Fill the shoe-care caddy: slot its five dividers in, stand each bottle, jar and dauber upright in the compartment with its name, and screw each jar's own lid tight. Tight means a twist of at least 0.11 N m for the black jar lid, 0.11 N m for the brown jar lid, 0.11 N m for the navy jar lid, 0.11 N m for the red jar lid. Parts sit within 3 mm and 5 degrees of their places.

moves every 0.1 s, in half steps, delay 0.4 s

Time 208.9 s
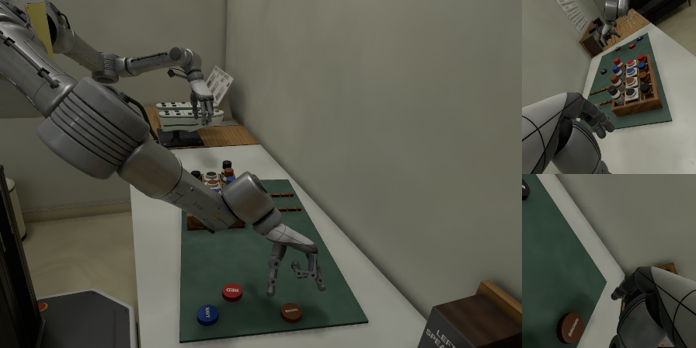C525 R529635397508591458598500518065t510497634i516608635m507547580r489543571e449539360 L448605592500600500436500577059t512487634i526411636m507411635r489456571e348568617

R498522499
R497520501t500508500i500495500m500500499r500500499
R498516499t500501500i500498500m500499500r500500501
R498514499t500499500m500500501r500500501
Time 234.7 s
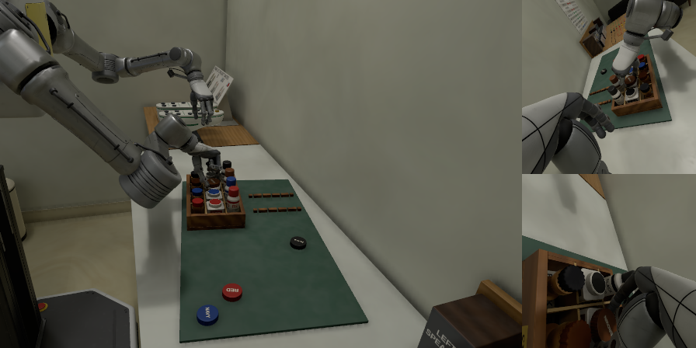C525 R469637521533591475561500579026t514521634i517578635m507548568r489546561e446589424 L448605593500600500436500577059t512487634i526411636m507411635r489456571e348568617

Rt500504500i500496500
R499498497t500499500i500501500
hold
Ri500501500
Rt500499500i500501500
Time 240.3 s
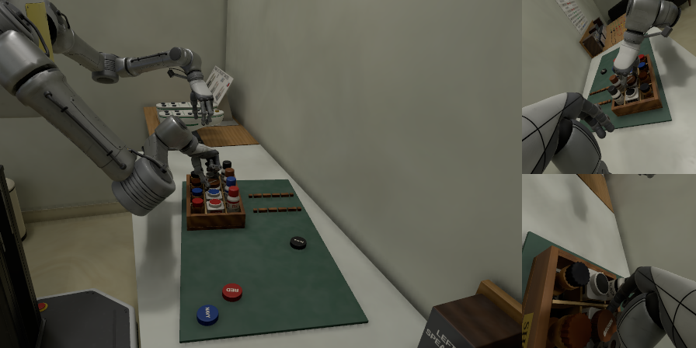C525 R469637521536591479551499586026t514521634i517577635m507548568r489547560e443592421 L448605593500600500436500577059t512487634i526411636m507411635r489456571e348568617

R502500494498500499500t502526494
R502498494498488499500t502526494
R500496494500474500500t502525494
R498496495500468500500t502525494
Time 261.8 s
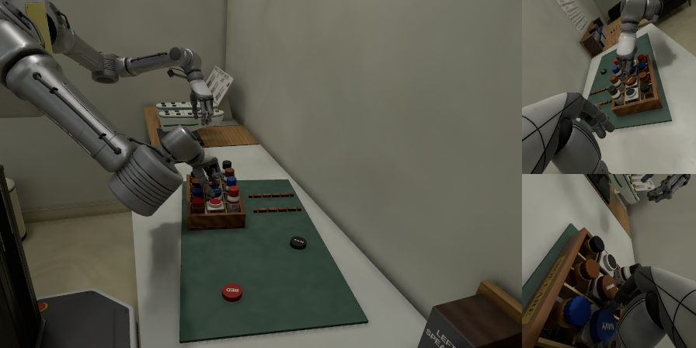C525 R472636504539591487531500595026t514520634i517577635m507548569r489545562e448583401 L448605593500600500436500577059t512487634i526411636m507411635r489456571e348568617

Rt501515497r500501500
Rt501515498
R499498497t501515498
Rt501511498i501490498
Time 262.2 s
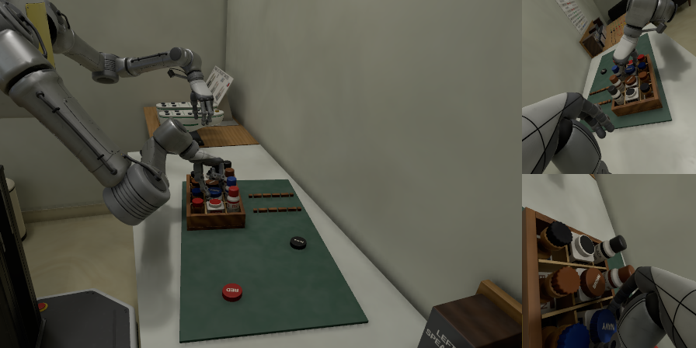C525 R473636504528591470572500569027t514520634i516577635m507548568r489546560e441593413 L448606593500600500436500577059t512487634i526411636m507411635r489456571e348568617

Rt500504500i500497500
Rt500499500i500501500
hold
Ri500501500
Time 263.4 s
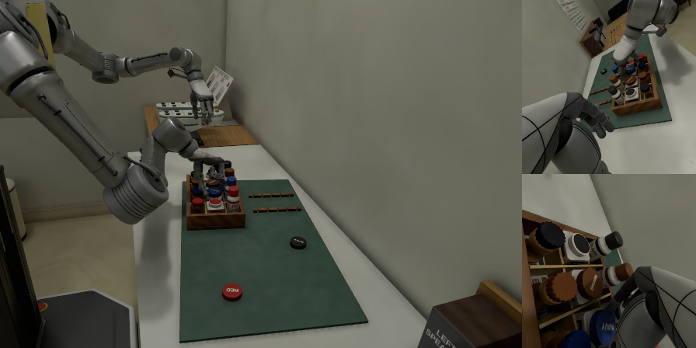C525 R473636504528591469574500567035t513515634i516583635m507548570r489545562e441593414 L448606593500600500436500577059t512487634i526411636m507411635r489456571e348568617

R495498490502408501500r500500502e551412416
R496498488501398503500e562386427
R498498487501392503500e571362449
R498496487501392504500e581340488
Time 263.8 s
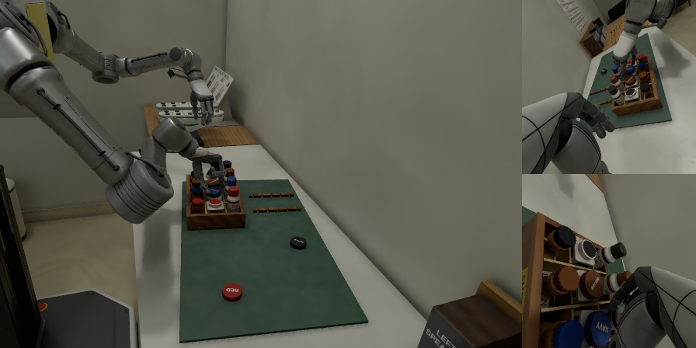C525 R472634504538590480547500588034t513516634i516585635m507547579r489544570e448584402 L448606593500600500436500577059t512487634i526411636m507411635r489456571e348568617

R502496488502402505500e587320535
R503496491502414505500m500500501
R508494490501428503500
R510494491499442502500
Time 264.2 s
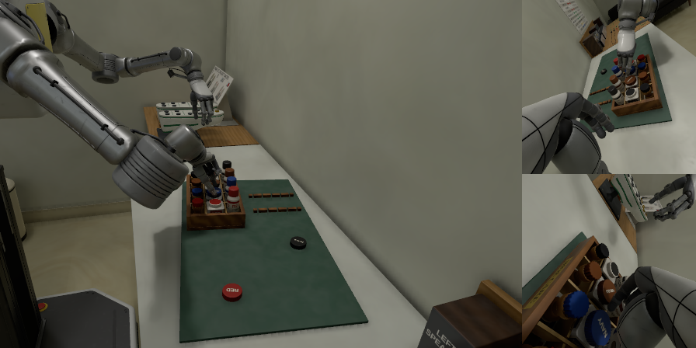C525 R472634503543590509476502597034t513516634i516585635m507547580r489543571e462558392 L448605592500600500436500577059t512487634i526411636m507411635r489456571e348568617

R508494490497464503500
hold
hold
hold
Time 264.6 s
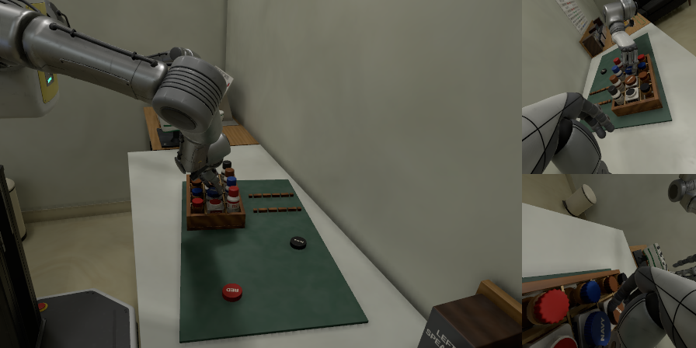C525 R472634503530590532427500568034t513516634i516585635m507547580r489543571e475526410 L448606593500600500436500577059t512487634i526411636m507411635r489456571e348568617

R499498497500500500500
R498500499t500501500i500498500
R497506501t501504500i501495500
R497512501
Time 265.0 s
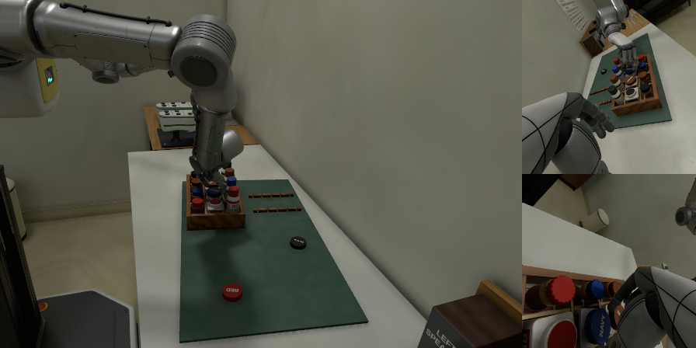C525 R473633502525591534420500560034t513516634i516585635m507547581r489543571e476520416 L448606593500600500437500577059t512487634i526411636m507411635r489456571e348568617

R498512499t501504500i500495500
R497508497t501503500i499500500
R497504497t500499500i500499500
Rt500505499i501493499m500500498r500500499
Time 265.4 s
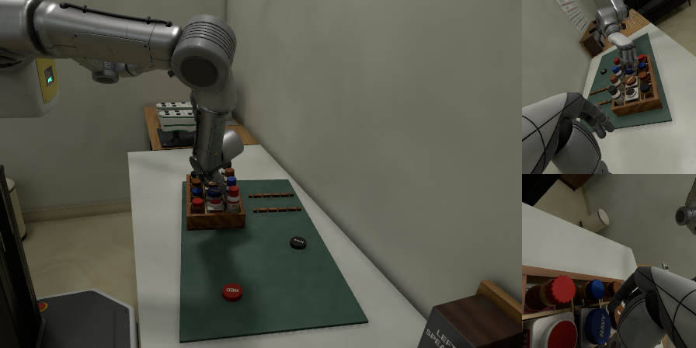C525 R472634503525591534420500560030t513518634i516582635m507547581r489544571e476521416 L448606593500600500436500577059t512487634i526411636m507411635r489456571e348568617

Rt501511498i502488498m500500496r500500497
R498498499500504500500t501514497i502486497
R495500502502522501500t500513498m500500497r500500497
R492502504502544501500t501514498i501486498m500500497r500500497
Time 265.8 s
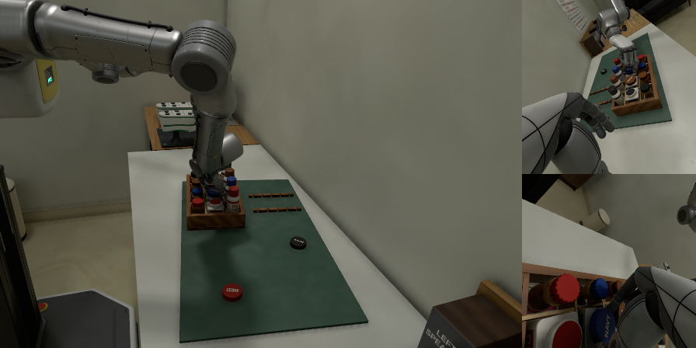C525 R472636503525591534420500560028t513519634i516581636m507547580r489543571e476523416 L448605593500600500436500577059t512487634i526411636m507411635r489456571e348568617

R491502501500564500500t501515498m500500497r500500497e444658376
R494500500501578498500t501515498m500500497r500500497e420684391
R497500501501592498500t501516497m500500497r500501497
R501500504501604498500t501515497i502487497m500500497r500501497
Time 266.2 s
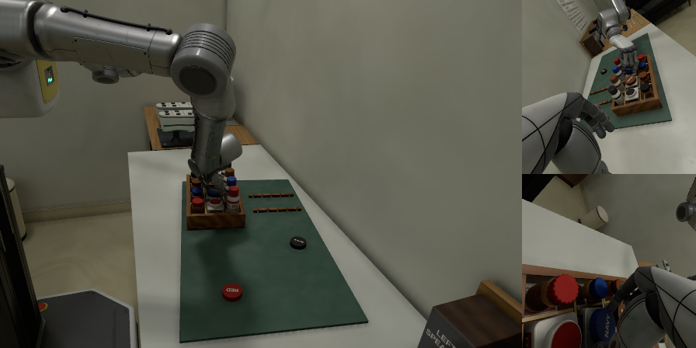C525 R472636504528591531426500568026t514521634i517578635m507547576r489544567e473532407 L448606593500600500436500577059t512487634i526411636m507411635r489456571e348568617

R502500505501608496500t501515497m500500497r500501497
R502500505501608496500t501514498m500500497r500501498
R502500505501600496500t501515497m500501498e430608577
R502500505499588496500t501515497m500501498r500502499
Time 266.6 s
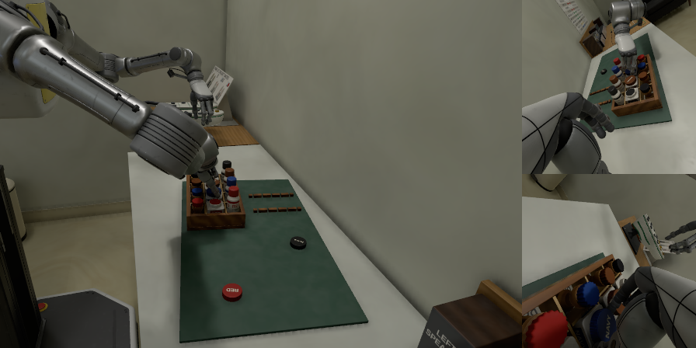C525 R472636504539591514466500594026t514521634i516578636m507547572r489544564e462559393 L448605592500600500436500577059t512487634i526411636m507411635r489456571e348568618

R501500503497576497500t501515497m500501499
R501500503499562497500t501514497
R500500500499538497500t501515497
Rt501515497
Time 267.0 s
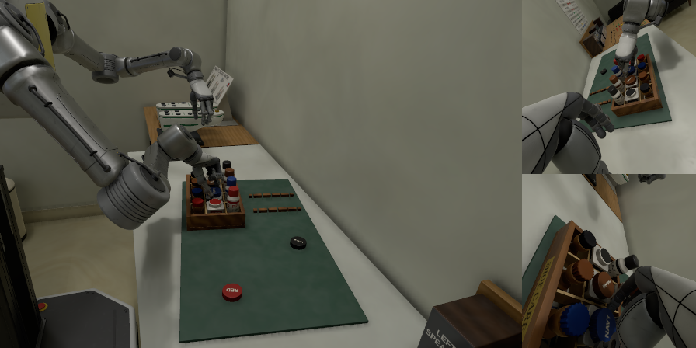C525 R473636504536591482545500589026t514521634i517578635m507548568r489545561e442591404 L448605593500600500436500577059t512487634i526411636m507411635r489456571e348568617

Rt501515497
Rt501515497
Rt501511498i501490498
Rt500504500i500497500
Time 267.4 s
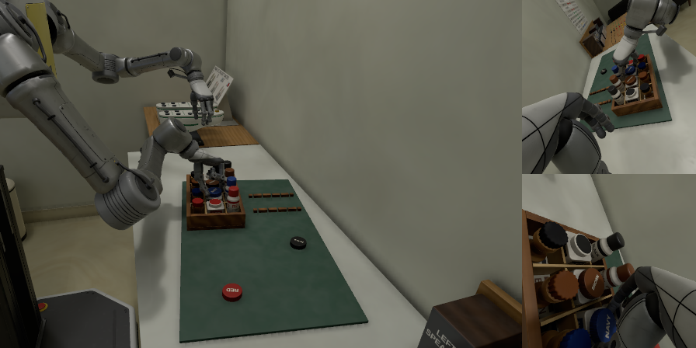C525 R473637504528591470574500568026t514521634i517578635m507548568r489547560e436597414 L448606593500600500436500577059t512487634i526411636m507411635r489456571e348568617

R499496497t500499500i500501500
hold
R501498498t500499500
Ri500501500
Rt500498500i500503500
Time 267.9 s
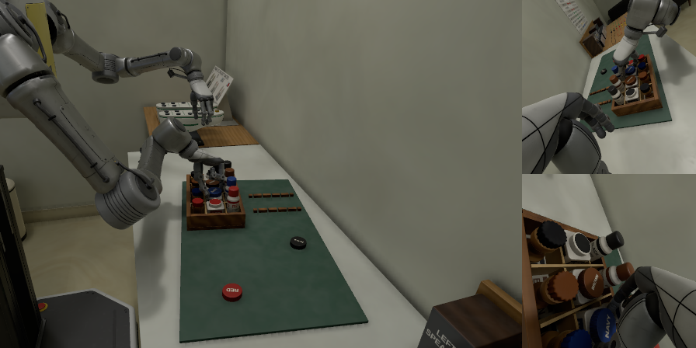C525 R473637504529591469574500568028t514520634i517579635m507548568r489547560e436597414 L448605593500600500436500577059t512487634i526411636m507411635r489456571e348568617

R499494497t499497500i500504500
R499492497500496500500
R497488497500478500500t500499500i500502500m500499504r500498504e521480476
R496486494500454500500i500502500m500499506r500499505e535464449
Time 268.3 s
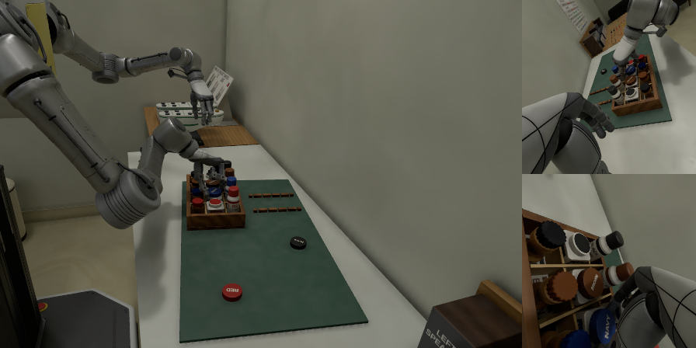C525 R473636504528591469574500568030t513518634i517580635m507548568r489547560e436597415 L448605593500600500436500577059t512487634i526411636m507411635r489456571e348568617

R494488492500434500500m500500506r500499506e543448426
R495494490500422500500m500500507r500499506e545434416
R495496490502408501500i499500500m500500506e554412415
R496498488501400503500r500498504e566388422
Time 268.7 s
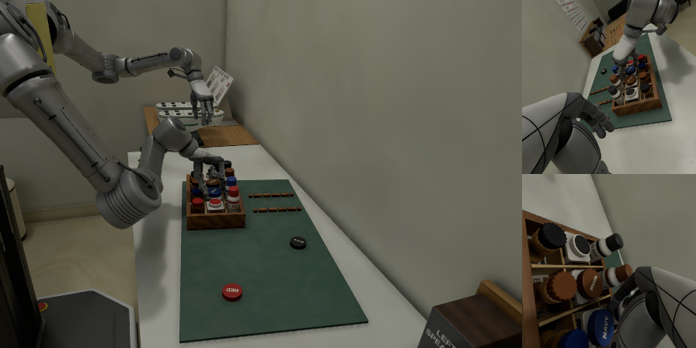C525 R473635504532591472566500575034t513516634i517584635m507547570r489546562e440593410 L448606593500600500436500577059t512487634i526411636m507411635r489456571e348568617

R498500487501394503500m500500502r500499502e581362446
R498498487501394504500
R500496487502404505500
R503496491502416505500
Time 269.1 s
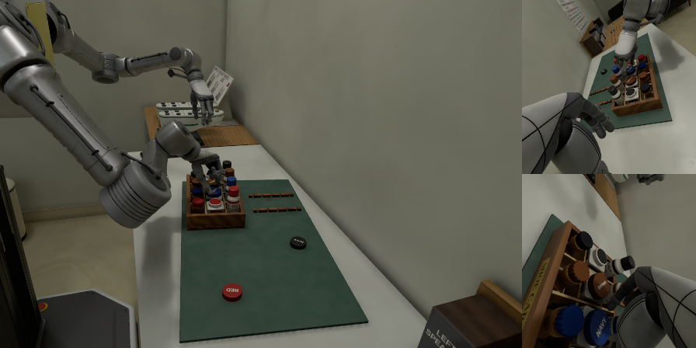C525 R472634504542590489523501597034t513516634i517585635m507547578r489544569e447583397 L448605592500600500436500577059t512487634i526411636m507411635r489456571e348568617

R503498492501428504500
R509494493499440502500
R512492490497464501500
hold
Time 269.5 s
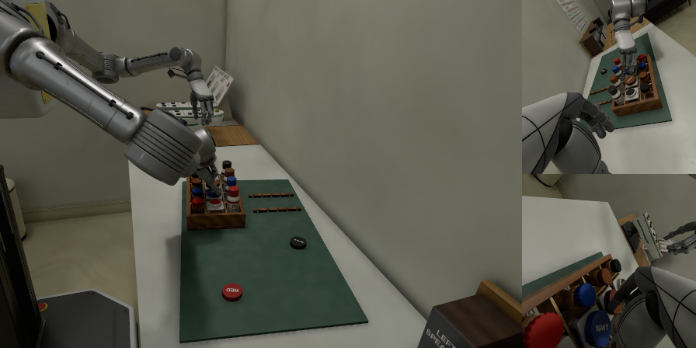C525 R471634503537590523446501584034t513516634i516585635m507547580r489543571e468544397 L448605592500600500436500577059t512487634i526411636m507411635r489456571e348568618

hold
R496500494499498502500
hold
hold
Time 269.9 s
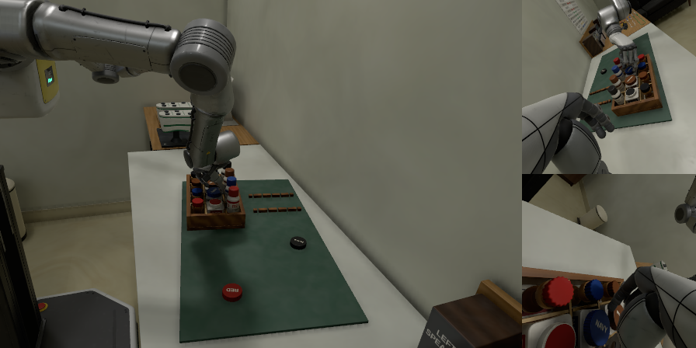C525 R473634503526590534420500560034t513516634i516585635m507547580r489543571e476519417 L448606593500600500437500577059t512487634i526411636m507411635r489456571e348568617

hold
hold
R499506497t500502500i500497500
R499512497t500504500i500495500
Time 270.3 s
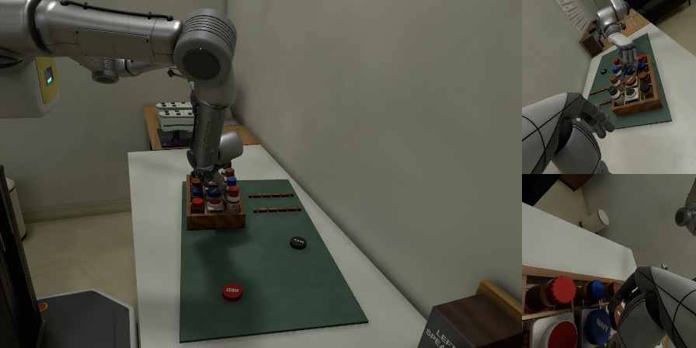C525 R472634503525590534420500560034t513516634i516585635m507547580r489543571e476518419 L448605592500600500436500577059t512487634i526411636m507411635r489456571e348568617

R499514497i500495500
R498508499t500503500i500495500
R498504499t500503500i500501500
Rt500499500i501499500
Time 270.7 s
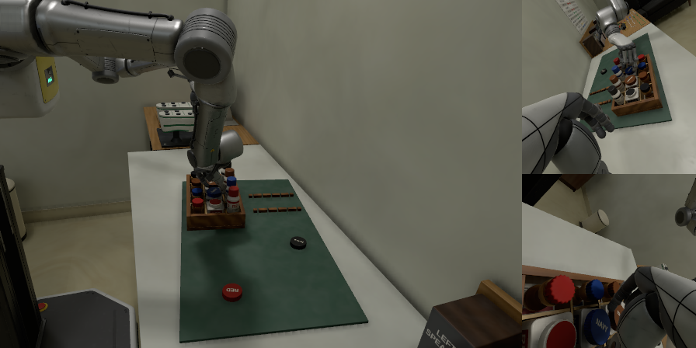C525 R472635503525591534420500560032t513517634i516583635m507547580r489543571e476519420 L448605593500600500436500577059t512487634i526411636m507411635r489456571e348568618

Rt500504499i501494499
R496500499500504500500t500510498i501488498m500500497r500500497
R493502502500520500500t501514498i502485497
R490502503500540500500t501514498m500500496r500500497
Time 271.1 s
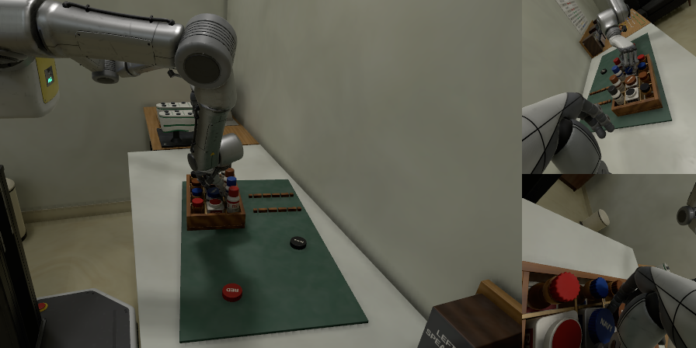C525 R473636503525591534420500560028t513520634i516581635m507547580r489543571e476520420 L448606593500600500436500577059t512487634i526411636m507411635r489456571e348568617

R492502499500554500500t501515498i501487498m500500497r500500497
R496500494501560498500t501516498i501489498m500500497r500500497
R497500497501572498500t501516497m500500497r500500497
R499502502501586498500t501515497i502488497m500500497r500501497
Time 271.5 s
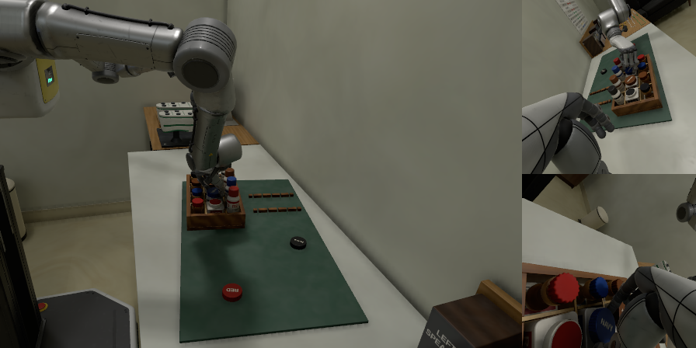C525 R472637504527591533423500564026t514520634i517577635m507547577r489543569e475524415 L448606593500600500436500577059t512487634i526411636m507411635r489456571e348568617

R498502506501594496500t501515497m500500497r500501497e394666500
R498500506501598496500t501515498m500500497r500501497
R500500506501592496500t501514498m500500497r500501498
R501500504501582496500t501514498i501487498m500501498
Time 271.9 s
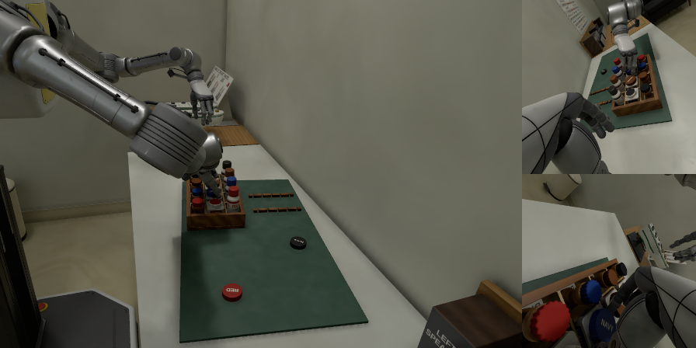C525 R472637504537591518455500589026t514520634i516577635m507547573r489544565e461559392 L448605592500600500436500577059t512487634i526411636m507411635r489456571e348568618

R499500504499570496500t501514498m500501498r500502499
R499500504499560496500t501514498e461548569
R499500502499540497500t501514497
R497500501499518497500t501514497
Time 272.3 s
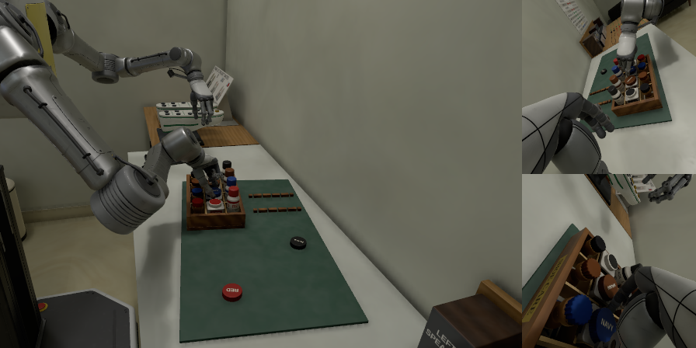C525 R473637504539591489526500596026t514521634i517577635m507547569r489545561e439592399 L448605593500600500436500577059t512487634i526411636m507411635r489456571e348568617

Rt501514497
Rt500514497i502486497
R499498497500500500500t500512498i502487498
Rt500506499i501494499
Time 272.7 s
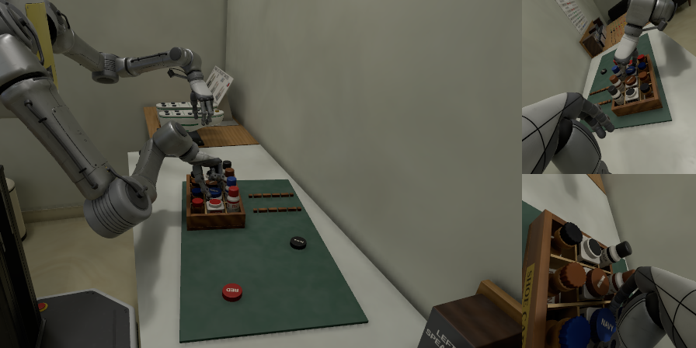C525 R473637504534591476558500581026t514521634i516578635m507548568r489547560e433598408 L448606593500600500436500577059t512487634i526411636m507411635r489456571e348568617

R498498499t500499500i499500500
R498498499i500501500
hold
Rt500499500i500501500
Ri500502500
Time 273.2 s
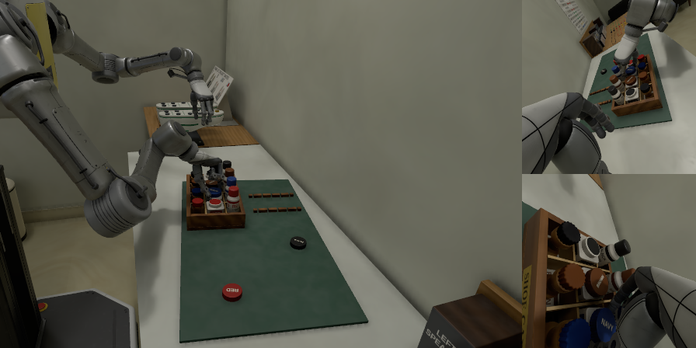C525 R473637504534591475559500581026t514521634i516578635m507548568r489547560e433599409 L448606593500600500436500577059t512487634i526411636m507411635r489456571e348568617

R499496497t499496500i500505500
R499492497i500503500
R499488497500486500500t500498500i500503500m500499505r500498504
R498484495500466500500m500499506r500497507
R496486492500446500500t500501500m500500506r500497507
R495494490500434500500m499500507r500499506
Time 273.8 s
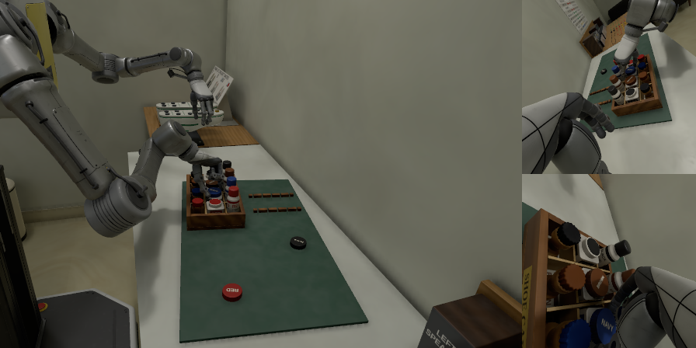C525 R472636504534591475559500581033t513517634i516583635m507548568r489547560e433598409 L448606593500600500436500577059t512487634i526411636m507411635r489456571e348568617

R497498490502422501500m499500506r500500504e562416429
R497498490501412503500
R500498489501406503500m500500502
R500498489501406503500r500500501
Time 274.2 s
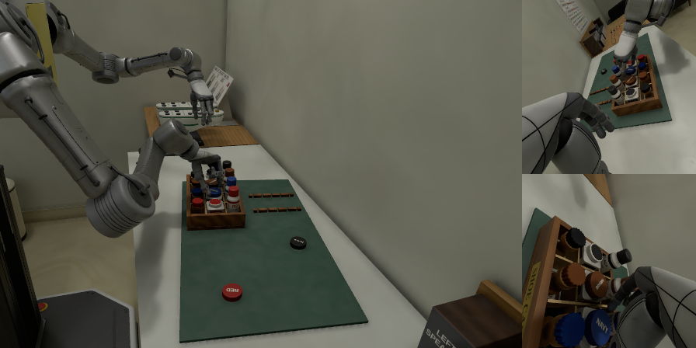C525 R472634504539590482541500591034t513516634i516585635m507547573r489544567e437594402 L448606593500600500436500577059t512487634i526411636m507411635r489456571e348568617

R500496489501412504500
R501496490501422504500
R503496492502438505500
R501496496501456504500
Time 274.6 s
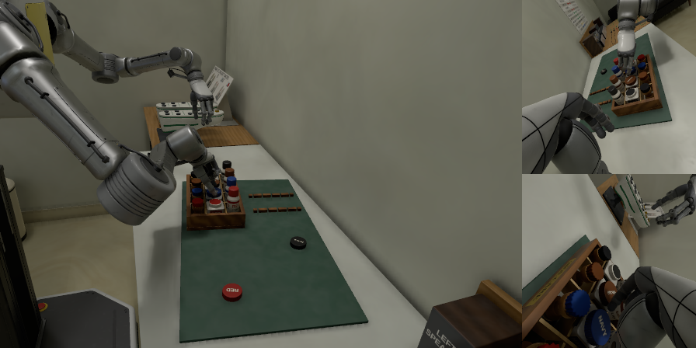C525 R472634504542590511473501596034t513516634i516585635m506547580r489544571e456566390 L448605592500600500436500577059t512487634i526411636m507411635r489456571e348568617

R504496495499468502500e548320676 Le504500499
R509494493498476499500
R507492492496486501500
R498496493
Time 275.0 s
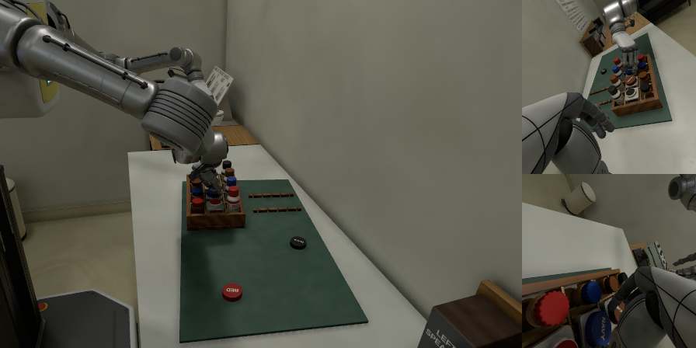C525 R471634504532590530432500573034t513516634i516585635m506547580r489544571e470540399 L448605593500600500436500577059t512487634i526411636m507411635r489456571e348568617

hold
R498500495500500500500
hold
hold
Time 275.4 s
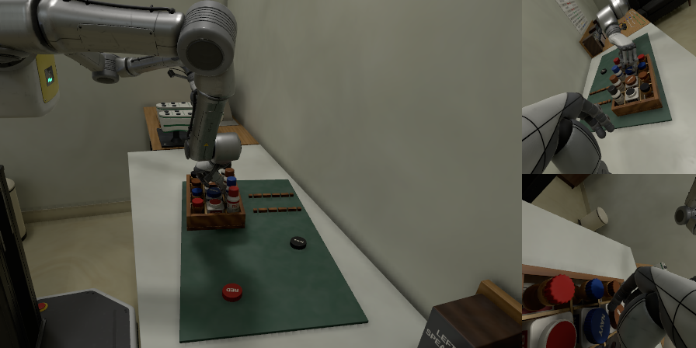C525 R472634503525590534420500560034t513516634i516585635m506547580r489544571e476513426 L448606593500600500437500577059t512487634i526411636m507411635r489456571e348568618

hold
R496500499
hold
R494500498
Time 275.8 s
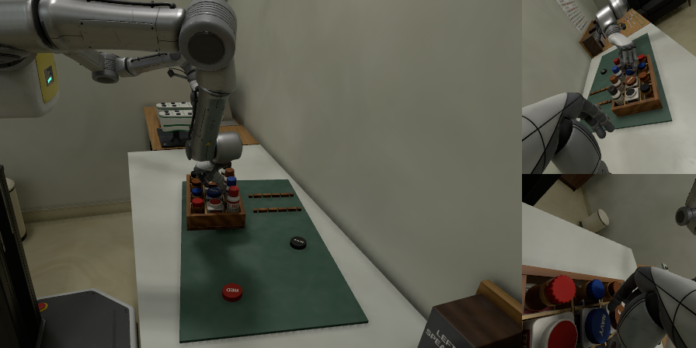C525 R472634503525591534420500560034t513516634i516585635m506547580r489544571e476513426 L448605592500600500436500577059t512487634i526411636m507411635r489456571e348568618

hold
hold
R499498497
Ri501499500
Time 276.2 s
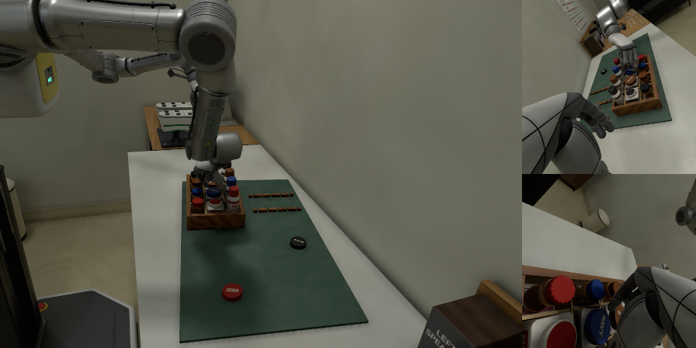C525 R472634503525591534420500560034t513516634i516585635m506547580r489544571e476513426 L448606593500600500436500577059t512487634i526411636m507411635r489456571e348568618

R499504497t500503500i500496500
R498510499t500504500i500495500
R498512499i500495500
R496508499t500503500i500495500e500504519
R497504497t500503500i500499500e500502513
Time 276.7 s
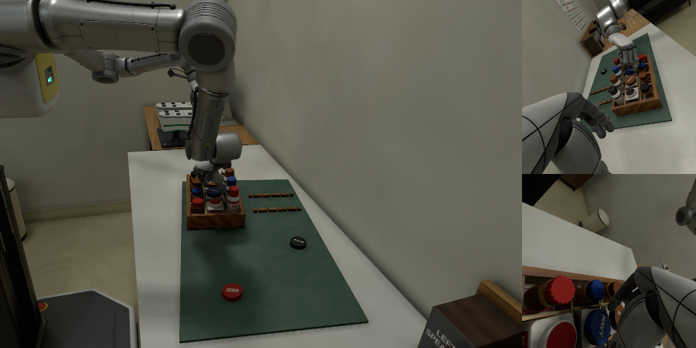C525 R472634503525591534420500560033t513517634i516584635m506547580r489544571e476513426 L448606593500600500436500577059t512487634i526411636m507411635r489456571e348568618

Rt499500500i500498500e499500508
Rt500509499i501490498m500500499r500500498
Rt501517497i502481496m500500496r500500497
Rt502523495i503477494r500500497
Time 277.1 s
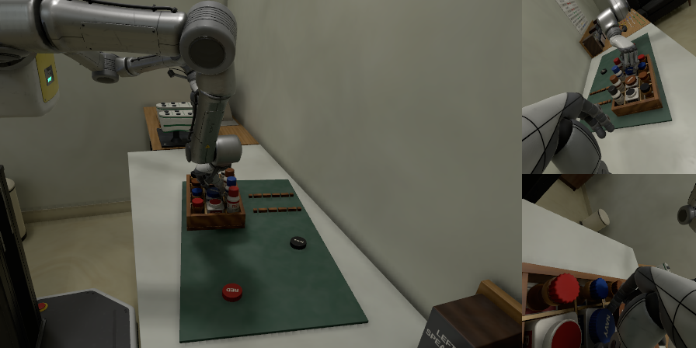C525 R472636503525591534420500560028t514520634i516580636m506547580r489544571e476515427 L448605593500600500436500577059t512487634i526411636m507411635r489456571e348568617

Rt502522495m500500497r500500497
R498500499501506498500t502524494i503477494m500500497r500500497
R490502503502512501500t502523494m500500497r500500497e500544451
R486502504501518503500t502523495i502477494m500500497r500500497
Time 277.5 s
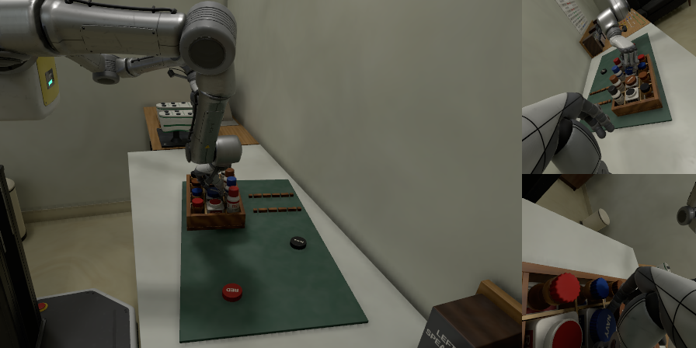C525 R472636503525591534420500560025t514521634i517578635m507547576r489544569e476515427 L448605593500600500436500577059t512487634i526411636m507411635r489456571e348569618

R492500497500520500500t502523495m500500497r500501497
R500500489500520500500t502523494m500500497r500501497
R501500490501520498500t502524494m500500497r500501497
R496500501501530498500t502524494m500501497r500501498e457598442
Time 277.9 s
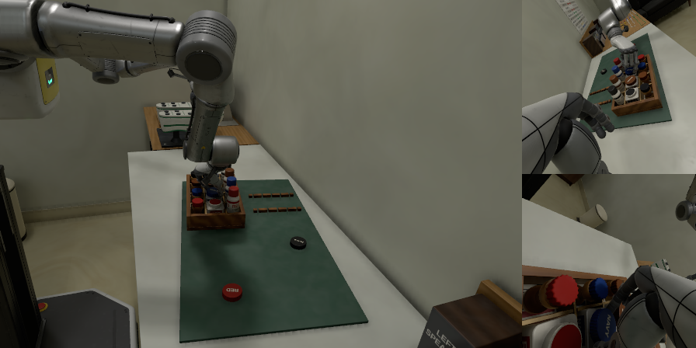C525 R472637504527591533423500564025t514521634i517577635m507547573r489544565e476519421 L448605593500600500436500577059t512487634i526411636m507411635r489456571e348569618

R492500506501552498500t502524494
R494500504501570498500t502524495r500502499
R497500501503582499500t502524495i503479495
R499500502503586497500t502524494
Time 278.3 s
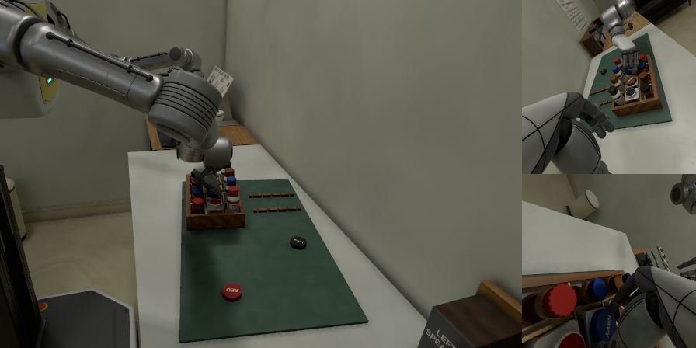C525 R472637503532591527436500577025t514521634i516577635m507548569r489545561e468546396 L448605592500600500436500577059t512487634i526411636m507411635r489456571e348568618

R498500506501588496500t502524494
R498498506501578496500t502523495i503477494
R496498505501558498500t502523495
R497498503499540497500t502523495
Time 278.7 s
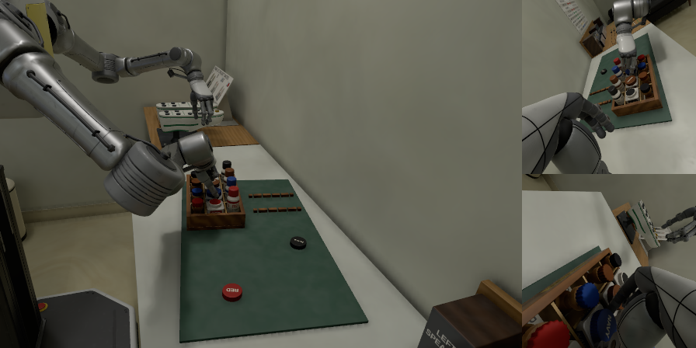C525 R472637503540591507484500599025t514521634i516578635m507548568r489547560e448579390 L448605592500600500436500577059t512487634i526411636m507411635r489456571e348568618

R497498501499532497500t502523495
R497498501499530497500t502524494
R497498501499530497500t502523494
R497498501499532497500t502523495
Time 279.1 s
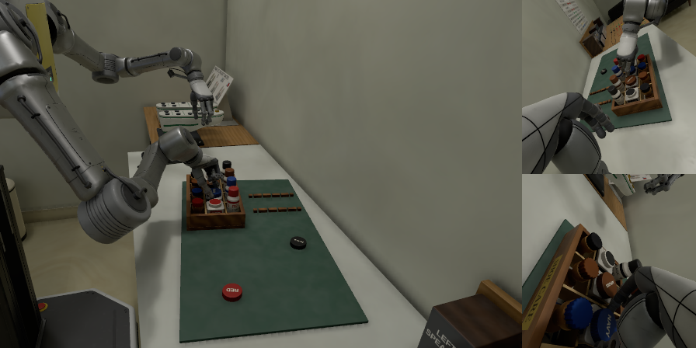C525 R472637504540591489527500596025t514521634i517577635m507548568r489547560e435595398 L448606593500600500436500577059t512487634i526411636m507411635r489456571e348568618

R497500501500532500500t501523495
R500500500498526499500t502524495
Rt502524494i502478494
R501500496498506499500t502524494
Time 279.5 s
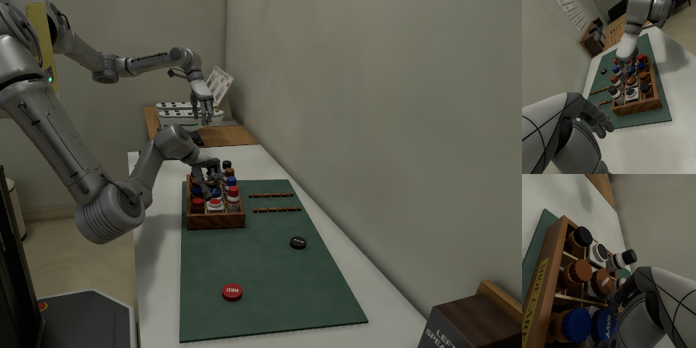C525 R472637504537591481546500589026t514521634i517578636m507548568r489547560e430600405 L448605593500600500436500577059t512487634i526411636m507411635r489456571e348568618

Rt502524494
Rt502524494
R501500496498496499500t502524494
R499498496498482499500t502524494
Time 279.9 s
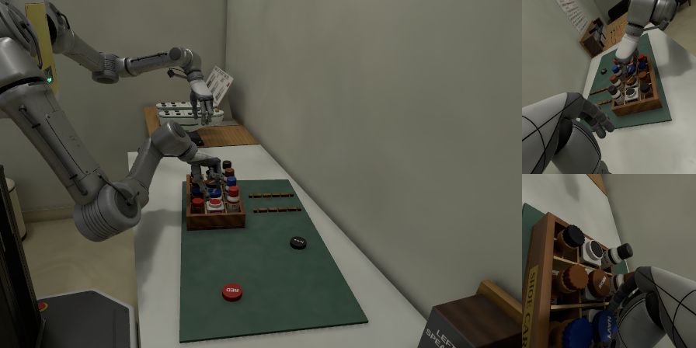C525 R472637504535591477555500583026t514521634i518577636m507548568r489547560e427602409 L448606593500600500436500577059t512487634i526411636m507411635r489456571e348568618

R498496495500470500500t502524494
R496496499500468500500t503524494
R496496501500474500500t503524494
R495498502t502521495i501480495
Rt502519496i501482496
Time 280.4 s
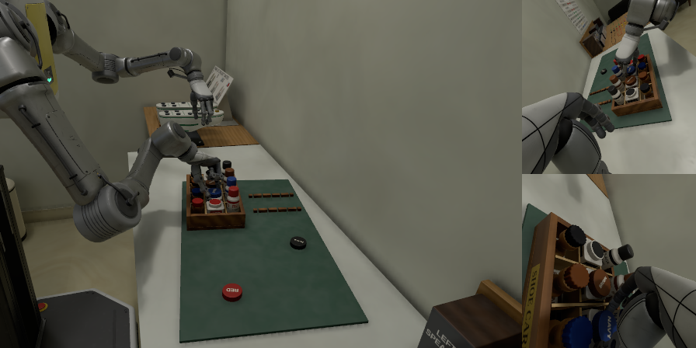C525 R472637504537591480548500588025t514521634i517577635m507548568r489547560e429600405 L448606593500600500436500577059t512487634i526411636m507411635r489456571e349568618

R498500499t502511498i501489498m500501499
Ri501490498
hold
R499498497500498500500
